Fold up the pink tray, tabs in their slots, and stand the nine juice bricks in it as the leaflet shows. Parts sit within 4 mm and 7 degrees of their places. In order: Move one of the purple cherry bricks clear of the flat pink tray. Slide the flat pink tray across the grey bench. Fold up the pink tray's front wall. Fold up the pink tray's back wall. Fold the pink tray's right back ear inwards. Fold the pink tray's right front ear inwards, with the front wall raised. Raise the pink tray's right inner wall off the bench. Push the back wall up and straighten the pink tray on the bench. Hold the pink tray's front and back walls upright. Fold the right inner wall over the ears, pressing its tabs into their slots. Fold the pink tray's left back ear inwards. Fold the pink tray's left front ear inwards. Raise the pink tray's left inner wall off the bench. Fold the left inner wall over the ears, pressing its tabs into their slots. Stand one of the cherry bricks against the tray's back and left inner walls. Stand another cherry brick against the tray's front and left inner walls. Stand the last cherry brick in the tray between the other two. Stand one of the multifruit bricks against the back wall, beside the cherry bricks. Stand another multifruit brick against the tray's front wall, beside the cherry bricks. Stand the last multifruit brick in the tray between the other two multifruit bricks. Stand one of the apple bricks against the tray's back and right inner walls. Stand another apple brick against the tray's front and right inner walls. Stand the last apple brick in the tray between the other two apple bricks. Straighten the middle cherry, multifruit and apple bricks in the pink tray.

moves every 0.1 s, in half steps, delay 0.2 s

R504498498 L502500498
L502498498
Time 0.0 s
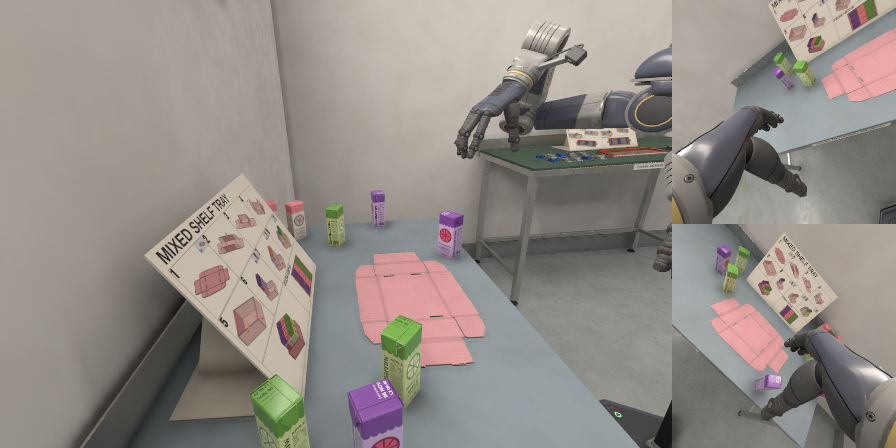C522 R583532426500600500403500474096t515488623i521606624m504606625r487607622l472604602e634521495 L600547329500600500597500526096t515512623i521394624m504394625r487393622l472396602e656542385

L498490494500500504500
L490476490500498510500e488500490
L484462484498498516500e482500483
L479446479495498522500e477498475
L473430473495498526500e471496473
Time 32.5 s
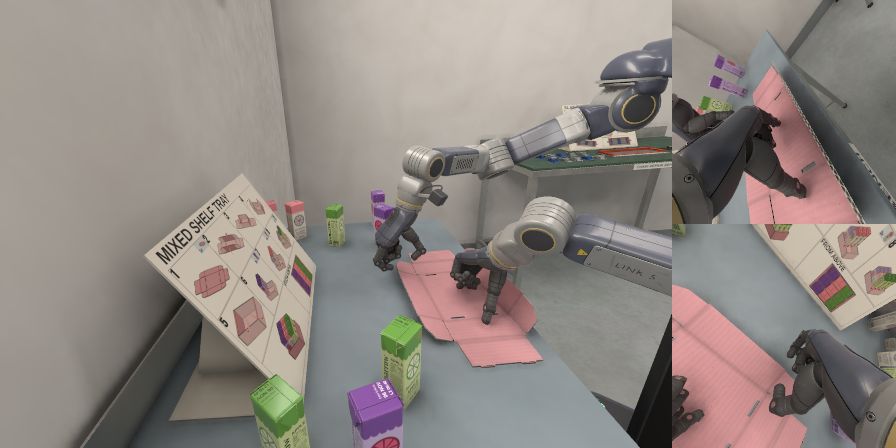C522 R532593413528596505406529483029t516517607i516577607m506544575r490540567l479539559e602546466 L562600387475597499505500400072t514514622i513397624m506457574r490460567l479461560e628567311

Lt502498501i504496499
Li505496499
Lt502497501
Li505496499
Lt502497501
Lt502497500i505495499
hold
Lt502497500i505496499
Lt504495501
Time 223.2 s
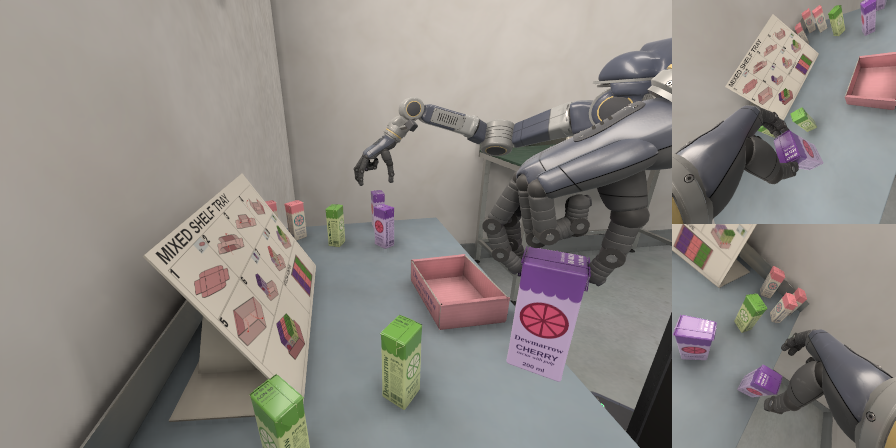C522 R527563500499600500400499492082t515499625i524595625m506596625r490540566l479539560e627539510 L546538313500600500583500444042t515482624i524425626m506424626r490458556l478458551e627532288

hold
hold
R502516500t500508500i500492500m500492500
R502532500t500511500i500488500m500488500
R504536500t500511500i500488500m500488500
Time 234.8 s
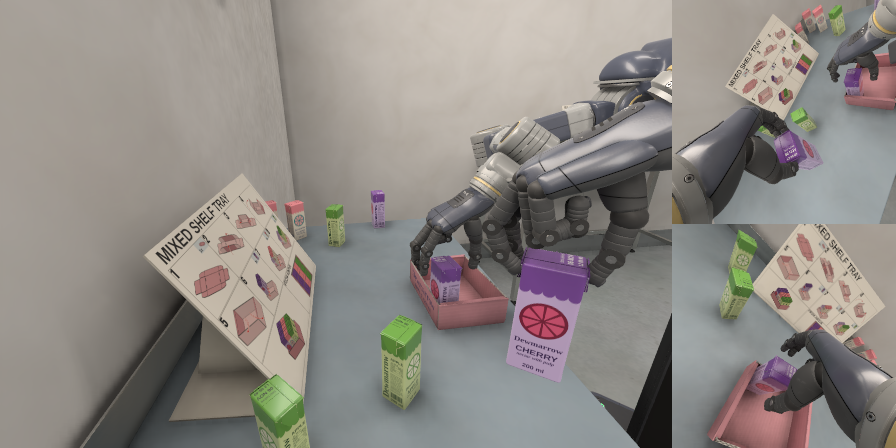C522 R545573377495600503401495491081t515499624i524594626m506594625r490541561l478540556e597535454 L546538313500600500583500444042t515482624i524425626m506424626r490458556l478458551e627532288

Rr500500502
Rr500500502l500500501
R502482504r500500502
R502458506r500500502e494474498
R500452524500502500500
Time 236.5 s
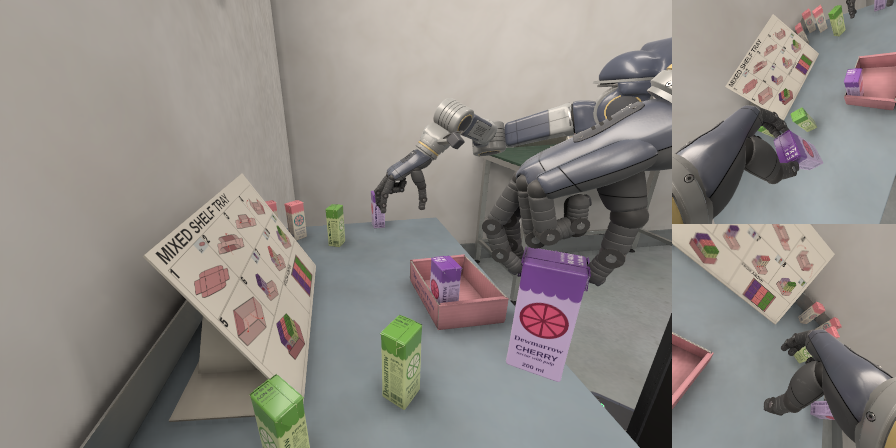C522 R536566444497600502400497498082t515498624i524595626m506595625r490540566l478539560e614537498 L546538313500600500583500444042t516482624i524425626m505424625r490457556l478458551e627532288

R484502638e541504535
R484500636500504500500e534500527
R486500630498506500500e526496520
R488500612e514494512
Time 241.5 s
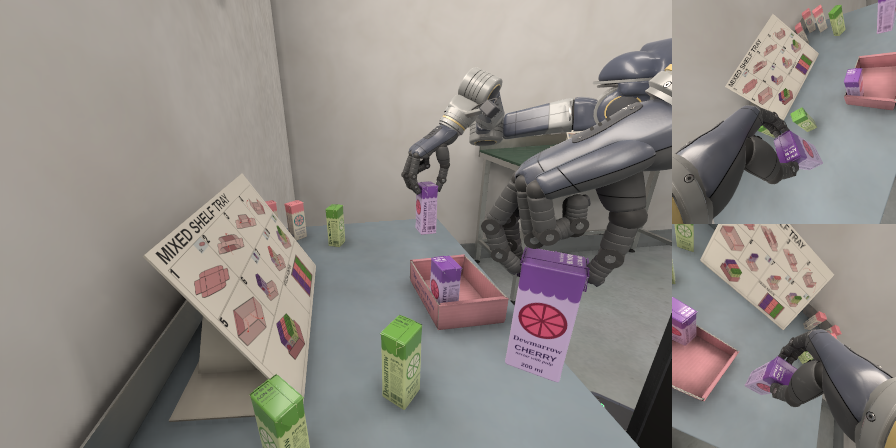C522 R550551428500600500400500492034t515521624i523570625m506570625r490542556l478541551e610528496 L546538313500600500583500444042t515482624i524425625m507424625r490457556l478458551e627532288

R540472385e457470403
R538472389e466470399
R536476399500498500500e475472408
R529480422e485478426 Le496500502
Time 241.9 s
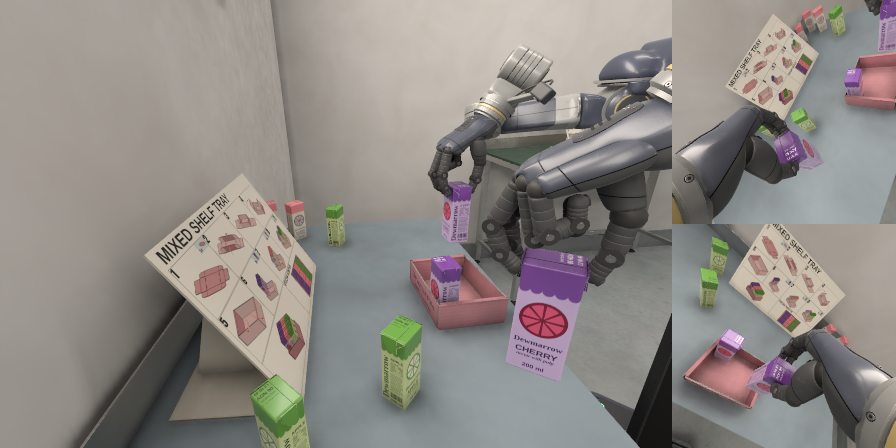C522 R558545401500600500400500492034t515521624i523570625m506570625r490542556l478541551e599521476 L546538313500600500583500444042t516482624i524425625m507424625r490457556l478458551e627532288

R521482446e493484446
R512490468498500500500e497494464
R508492482e498498478
R506496492e500496490
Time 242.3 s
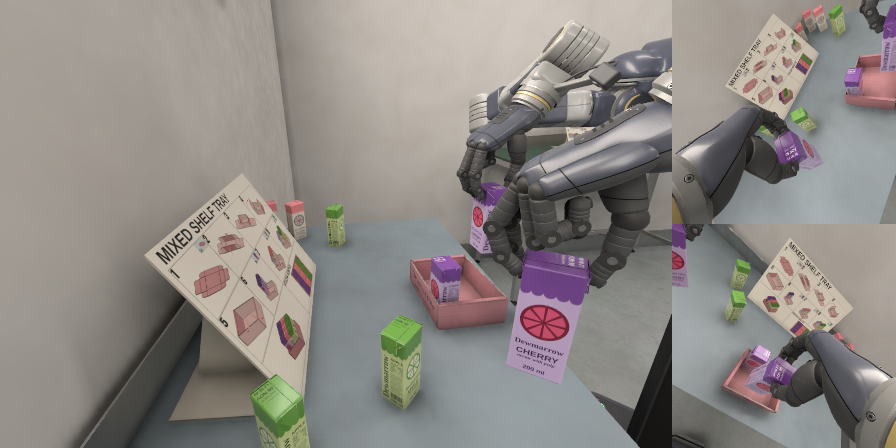C522 R564542383500600501400500491034t515521624i523570625m506570625r490542556l478541551e595516459 L546538313500600500583500444042t516482624i524425625m507424625r490457556l478458551e627532288

Re500498498
hold
hold
hold
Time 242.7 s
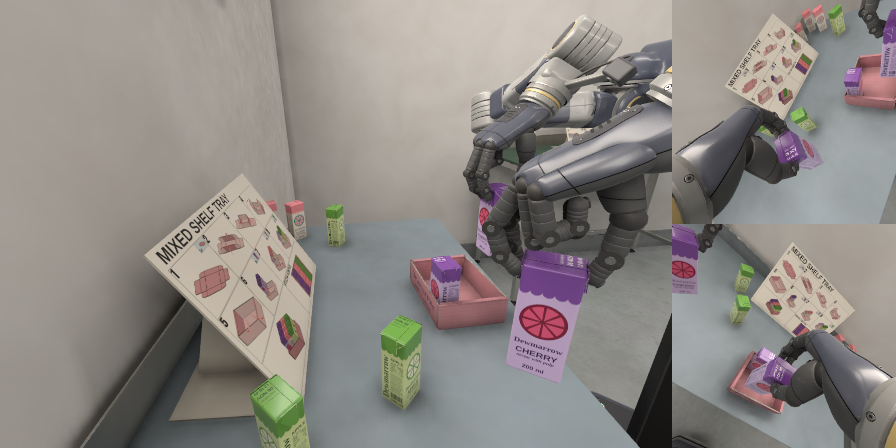C522 R565541379500600500400500491034t515521624i523570625m506570625r490542556l478541551e595515456 L546538313501600500583500444042t516482624i524425625m507424625r490457556l478458551e627532288

hold
Lt500488498i499506499
hold
R504496506
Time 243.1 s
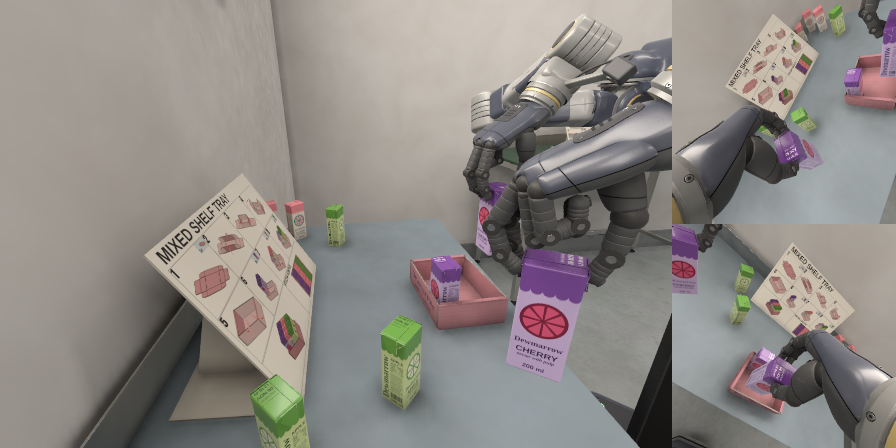C522 R565541379500600500400500491034t515521624i523570625m506570625r490542556l478541551e595515456 L546538313500600500583500444042t516482624i524425625m507424625r490457556l478458551e627532288

hold
hold
R502498504
hold
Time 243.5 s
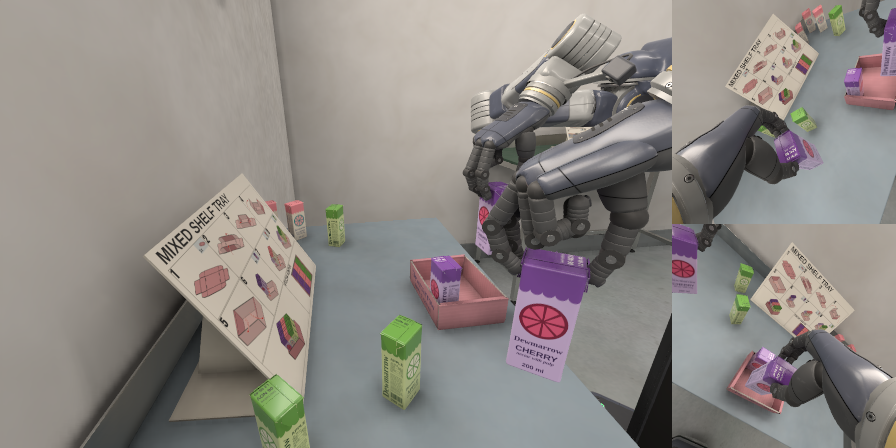C522 R565540379500600500400500491034t515521624i523570625m506570625r490542556l478541551e595515456 L546538313500600500583500444042t515482624i524425625m507424625r490457556l478458551e627532288

hold
R502510500
R502524500
R502536502
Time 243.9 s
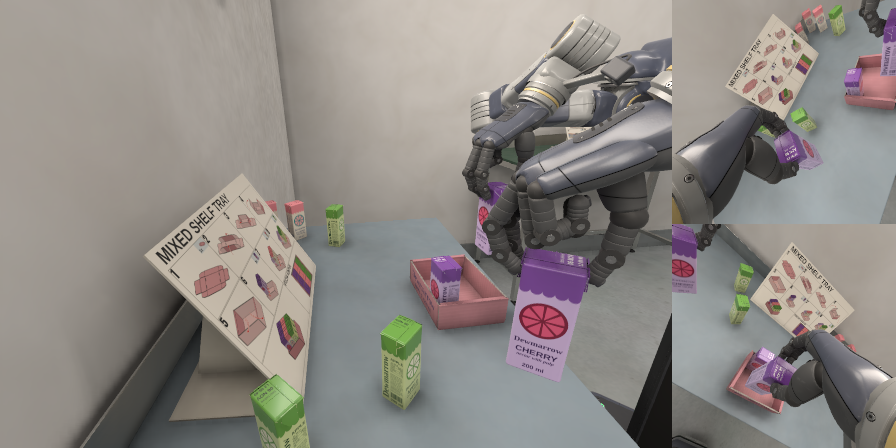C522 R565541380500600500400500491034t515521624i523570625m506570625r490542556l478541551e595515457 L546538313500600500583500444042t515482624i524425625m507424625r490457556l478458551e627532288

R498546504
R496552506
R496554506e502524508
R496554504500500498500
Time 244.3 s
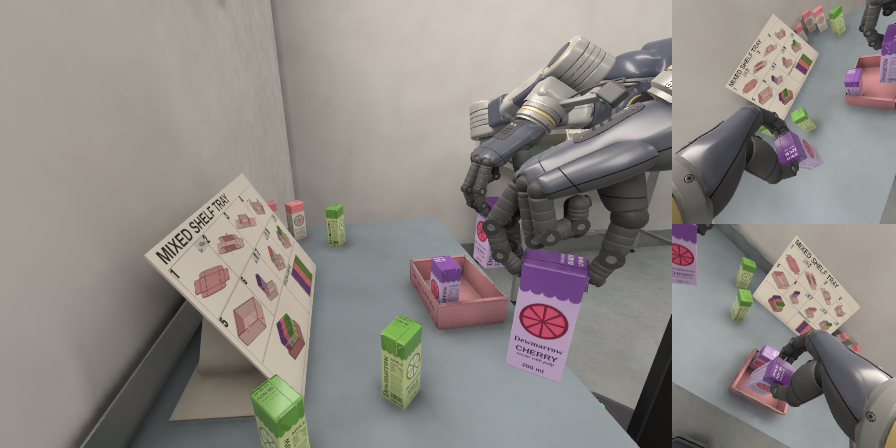C522 R564549379500600500400500491034t515521624i523570625m506570625r490542556l478541551e595520457 L546538313500600500583500444042t515482624i524425625m507424625r490457556l478458551e627532288

R498550502
R502546498502500498500
R506544496502500496500
R510540496502500496500
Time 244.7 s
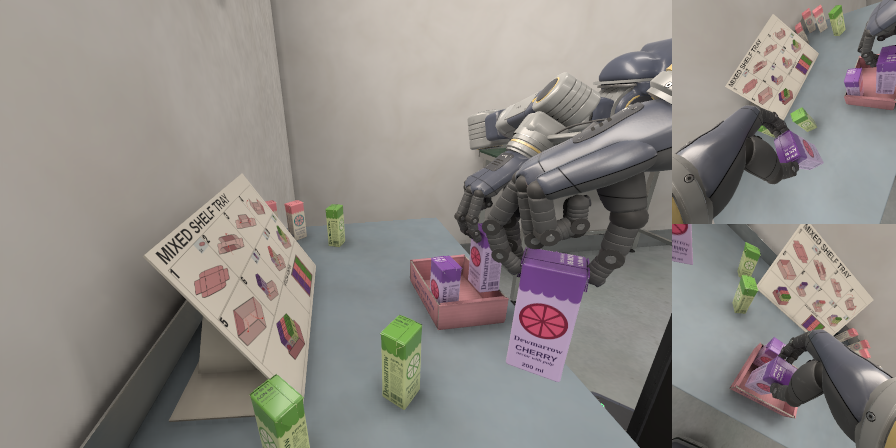C522 R563561380501600500400501491034t515521624i523570625m506570625r490542556l478541551e595526459 L546538313500600500583500444042t515482624i524425625m507424625r490457556l478458551e627532288

R510536498502500496500e502514494
R508528500e502508498
R508522502
R506510502
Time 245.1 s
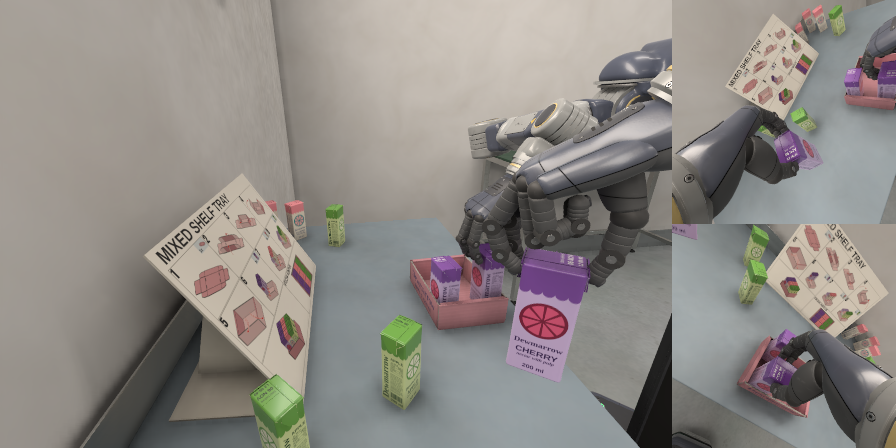C522 R564571379504600502400504491034t515521624i523570625m506570625r490542556l478541551e596531458 L546538313500600500583500444042t515482624i524425625m507424625r490457556l478458551e627532288

hold
hold
Rt500506499i500497499m500497499 L506498528500510500500
R502498502t499500500i500499500m500499500 L509498556500520500500
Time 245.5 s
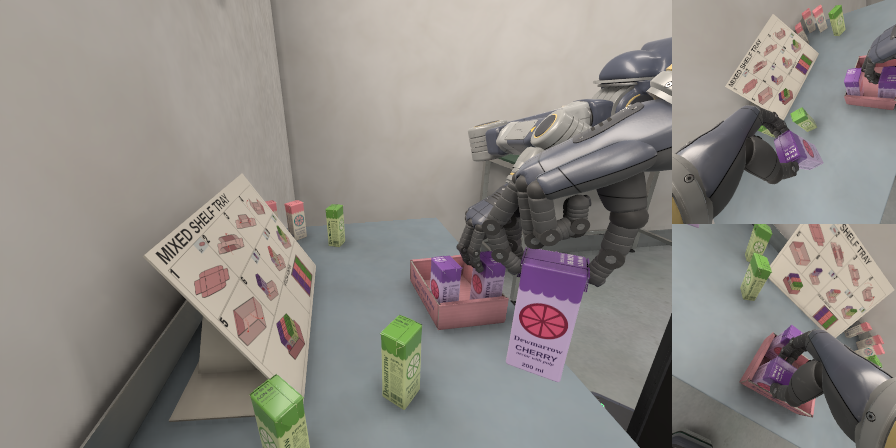C522 R565574379504600502400504491034t515521624i523570625m506570625r490542556l478541551e596532458 L546538313500600500583500444042t515482624i524425625m507424625r490457556l478458551e627532288

Rt500499500i500502500m500502500 L515498582500530500500
R502494504t500498500i500503500m500503500 L516500600500538500500
R502472504t500497500i500504500m500504500 L518500616500544500500e465504533
R502448510t500493500i500508500m500508500r500499502l500499501 L520500622500548500500e459496539
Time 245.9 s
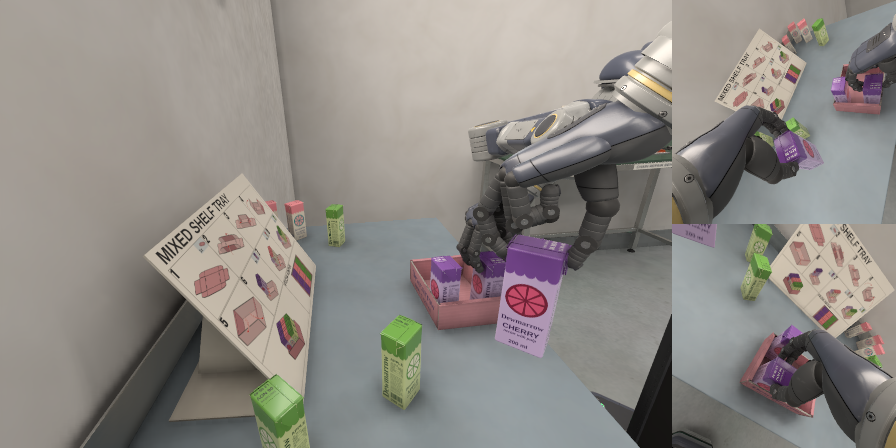C522 R565574378504600502400504491036t515520625i523571625m506570625r490542556l478541551e596532458 L547538321500600500577500436042t515482624i524425625m507424626r490457556l478458551e624533291

R503438534t500489500i500512500m500512500l501497503 L520500624500550500500e455498549
R503440560500500502500t500492500r500499506l500499505 L520500624500548500500e453496555
R503438588498500504500r500499504l500499504 L518500620500544500500e455494559
R502432604l501499503 L516498608500540500500e459490559
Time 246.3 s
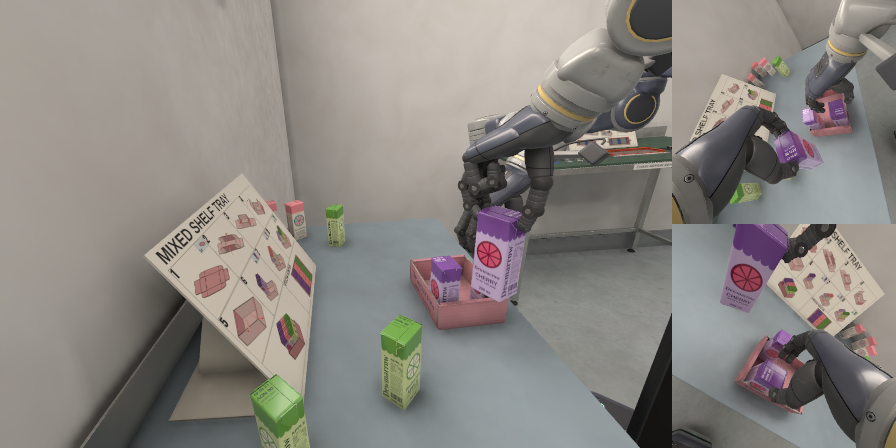C522 R565565381504600502400504491053t515513625i523580625m506580625r490541558l478540552e596528460 L551539350500600500545500411042t515482624i524425625m507424626r490457556l478458551e615533300

R502432610498500502500r500500502l501500502 L515500582500532500500e471490546
R502434608r500500502l501500502 L511500556502522500500
R505440592500500502500r500500502 L507498534502514500500
R503450574r500500502l500500502e531482560 L506496520500508500500
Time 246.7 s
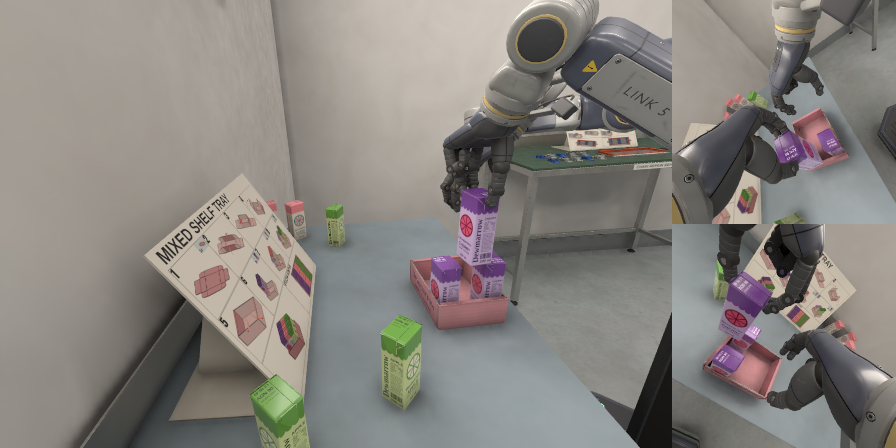C522 R565552400502600501400502491062t515508625i523585625m506585625r490540562l479538557e600523479 L554539372500600499518499402042t515482624i524425625m507424626r490457556l478458551e607531311

R503464554500500502500r500500502e523490540 L504498508
R503476536e516496524
R502486522 L502498498502500500500
R502490512 L502496498
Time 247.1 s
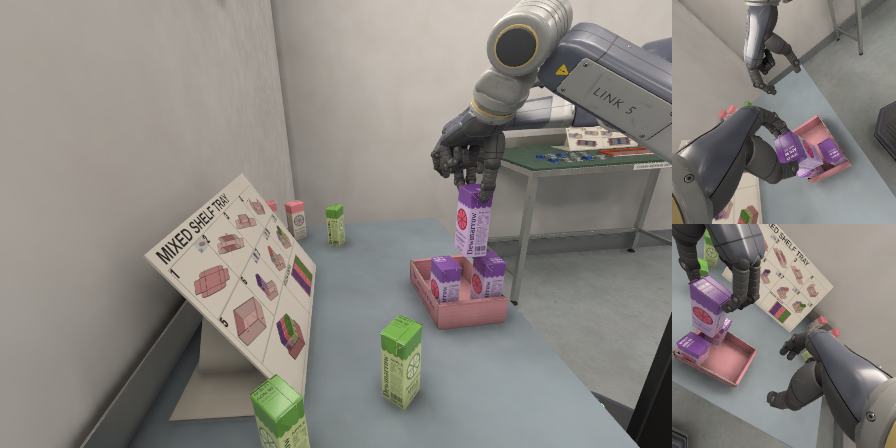C522 R565540420500600500400500491062t515508625i523585625m506585625r490540565l479539559e607521493 L555540379501600499509499400042t515482624i524425625m507424626r490457556l478458551e605531315

R502496504
R502498502
hold
hold
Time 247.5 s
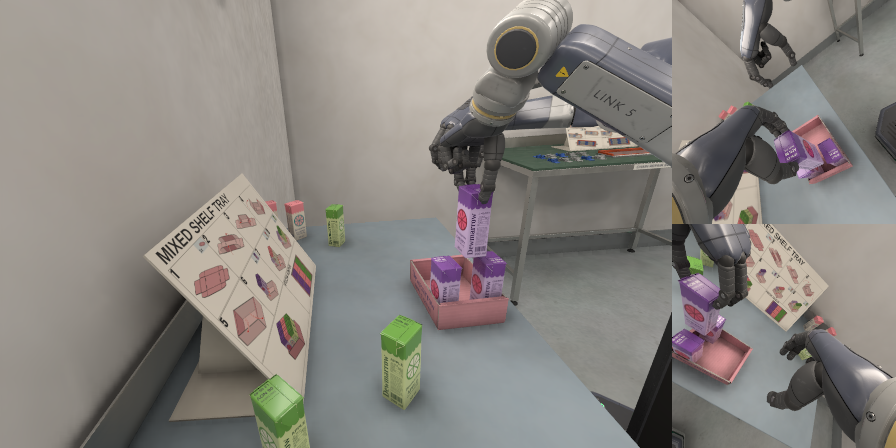C522 R565538424500600500400500491062t515508625i523585625m506585625r490540566l479539559e608520495 L555540379501600500509500400042t515482624i524425625m507424626r490457556l478458551e605531315

hold
hold
R502500498
R502500496 L504498498
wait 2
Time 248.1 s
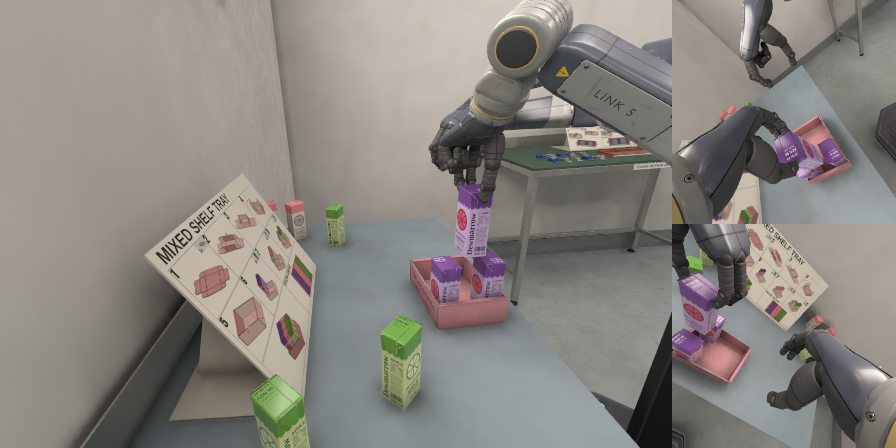C522 R565538424500600500400500491062t515508625i523585625m506585625r490540566l479539559e608520495 L555540379501600500509500400042t515482624i524425625m507424626r490457556l478458551e605531315

hold
R504498500 L502500500
L502502500
L502506500
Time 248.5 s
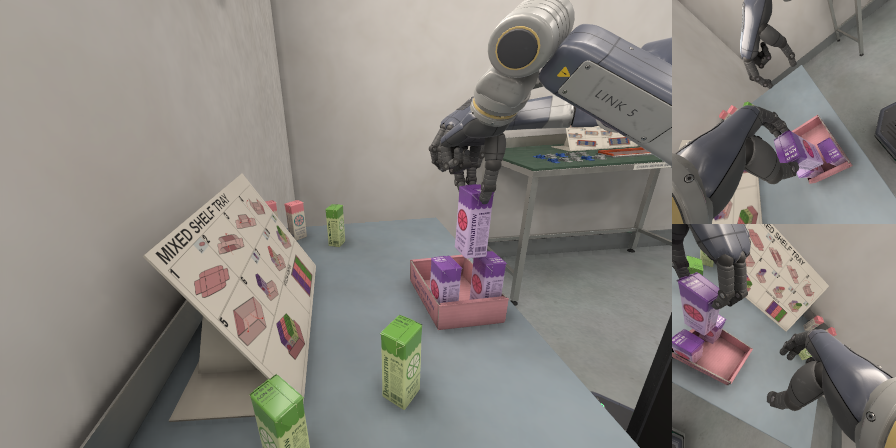C522 R565538423500600500400500491062t515508625i523585625m506585625r490540566l479539559e608520495 L555540378501600500509500400042t515482624i524425625m507424626r490457556l478458551e605531315

L502508500
L504512500
L504514500
L504516500
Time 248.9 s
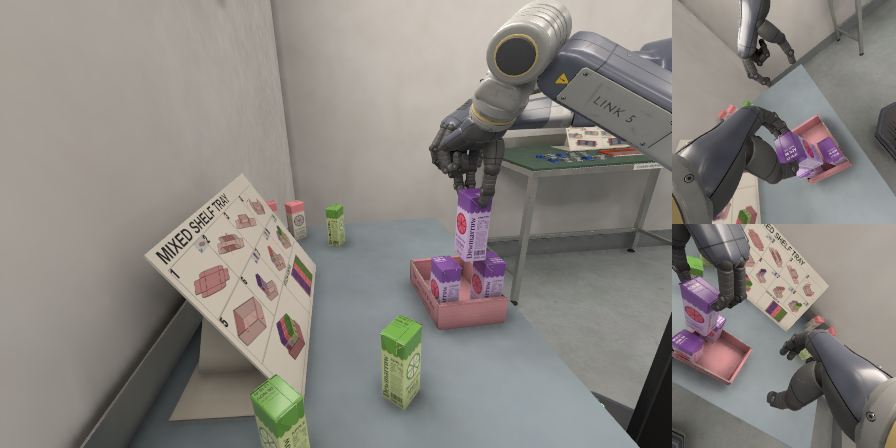C522 R565538423500600500400500491062t515508625i523585625m506585625r490540566l479539559e608520495 L555542378501600500509500400042t515482624i524425625m507424626r490457556l478458551e605532315

L502514500i500506499m499507498
L502508500
hold
hold
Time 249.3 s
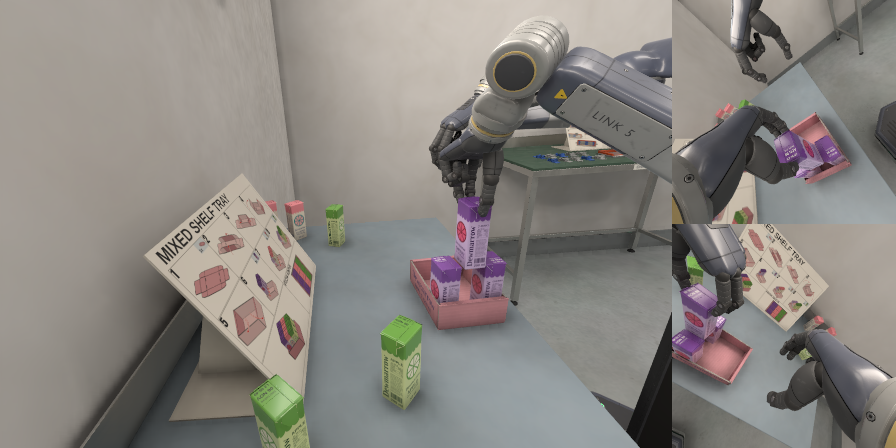C522 R565538423500600500400500491062t515508625i523585625m506585625r490540566l479539559e608520495 L555545379501600500509500400042t515482624i524425625m506424625r490457556l478458551e606535315

hold
L502510502
L502524502
L504538502
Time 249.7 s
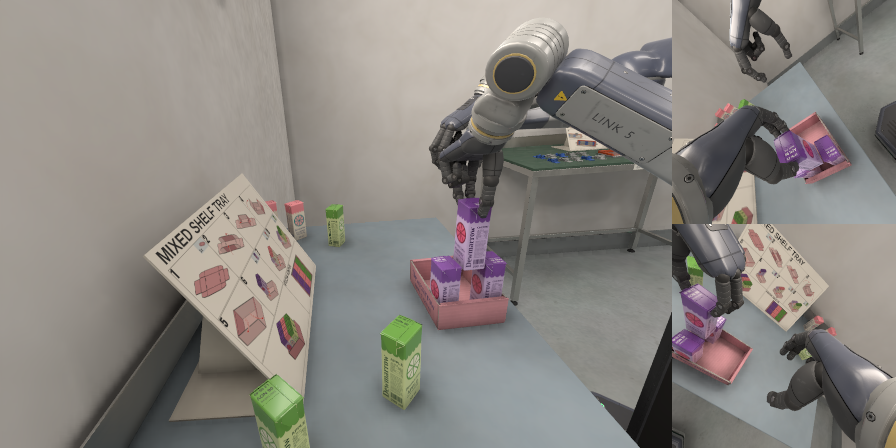C522 R565538423500600500400500491062t515508625i523585625m506585625r490540566l479539559e608520495 L555546379501600500509500400042t515482624i524425625m506425625r490457556l478458551e606535314

L504546504
L502550502e510524496
L502550500
L502550498
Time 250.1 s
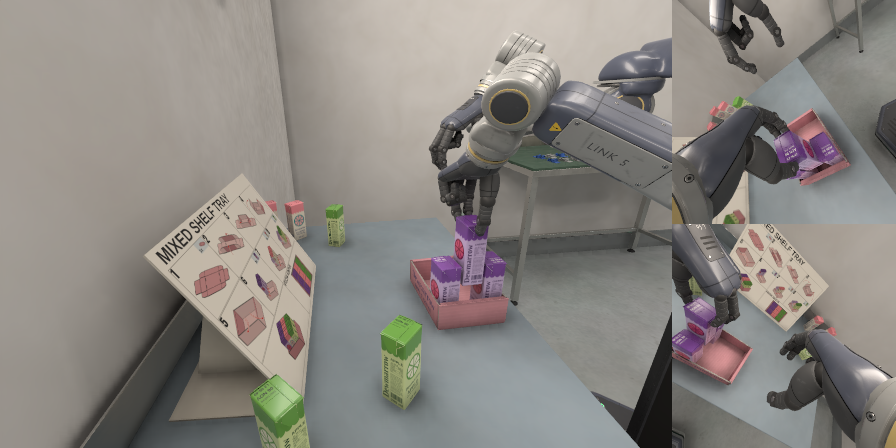C522 R565538423500600500400500491062t515508625i523585625m506585625r490540566l479539559e608520495 L555555379501600500509500400042t515482624i524425625m506425625r490457556l478458551e608541314

L502546494
L502542494
L504536496
L502530498
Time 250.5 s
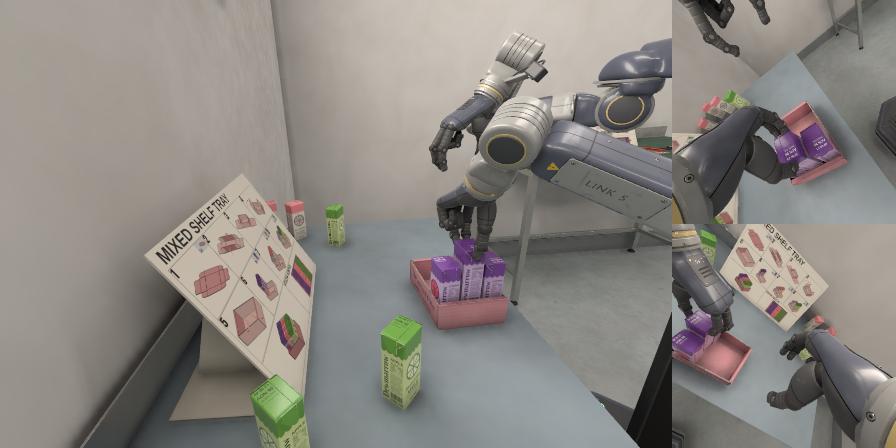C522 R565538423500600500400500491062t515508625i523585625m506585625r490540566l479539559e608520495 L555567379501600500509500400042t515482624i524425625m506425625r490457556l478458551e611547313

L502520500
L504510500
hold
hold
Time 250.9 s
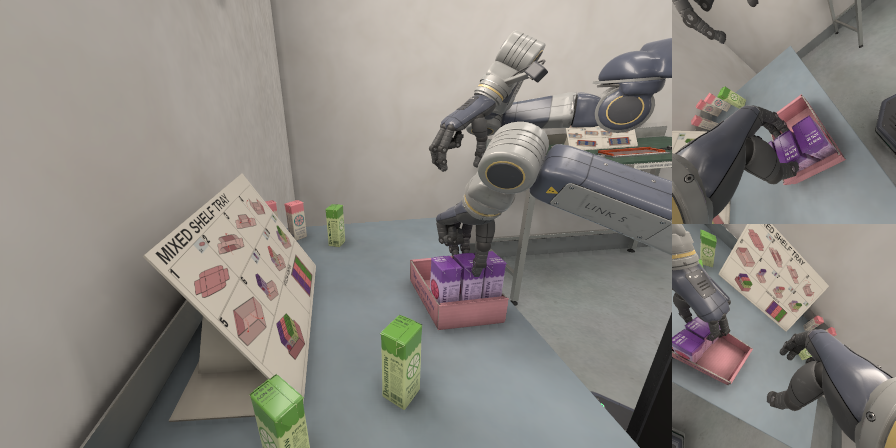C522 R565538423500600500400500491062t515508625i523585625m506585625r490540566l479539559e608520495 L555573378501600500509500400042t515482624i524425625m506425625r490457556l478458551e613551314

L502498500t500491499i500504500m500505499
Lt500497500i500501500m500502500
Lt500501500i500499500m500499500
Lt500502500i500498500m500498500
Lt500503500i500497500m500497500
Lt500504500i500496500m500496500
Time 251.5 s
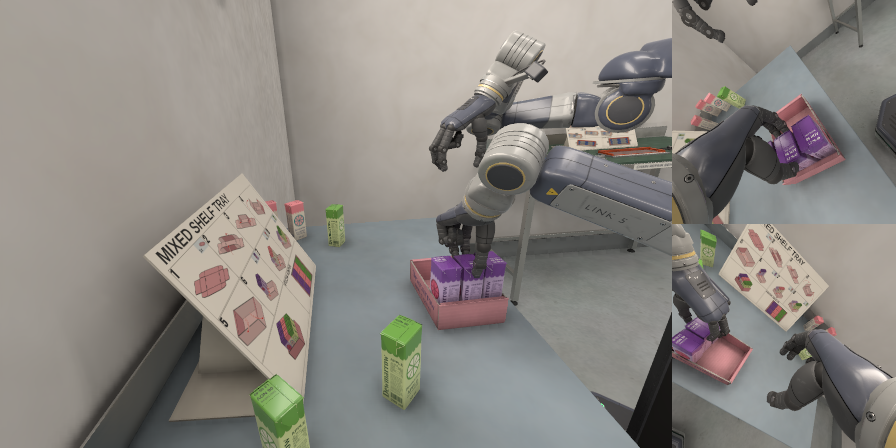C522 R565538423500600500400500491062t515508625i523585625m506585625r490540566l479539559e608520495 L555573378501600500509500400044t515483625i524424626m506424626r490457556l478458551e613551314

Lt500511500i500489500m500489500r500502503l501501503
Lt500516500i500484500m500484500r500503504l500501503
Lr500502507l501502506
Ll500501503
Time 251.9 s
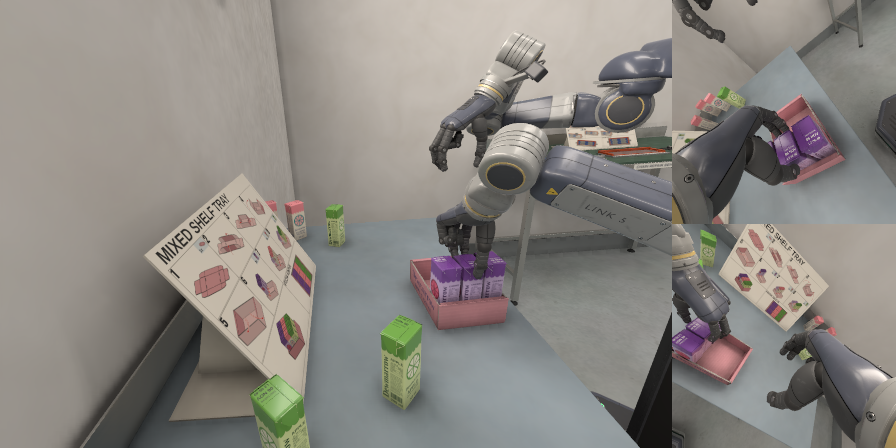C522 R565538423500600500400500491062t515508625i523585625m506585625r490540566l479539559e608520495 L555573378501600500509500400056t515489625i524418626m506418626r490457557l478459551e613551314

Lr500501503
Li499499500r500500502l500500502
L502494500r500500502
L502472498r500500502
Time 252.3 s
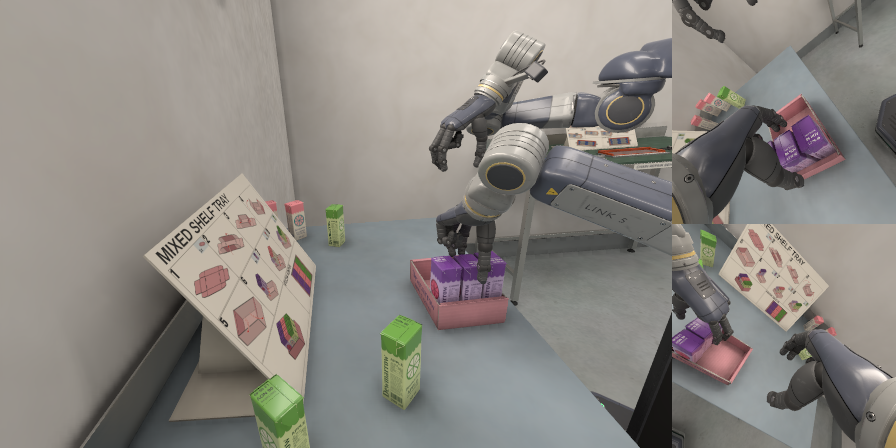C522 R565538423500600500400500491062t515508625i523585625m506585625r490540566l479539559e608520495 L555573378501600500509500400082t515502625i524405626m506405626r490460563l478461556e613551314

L502448492500498500500l501500502
L496440470500488500500r500500501e494466480
L491442444500476500500
L487442418500466500500
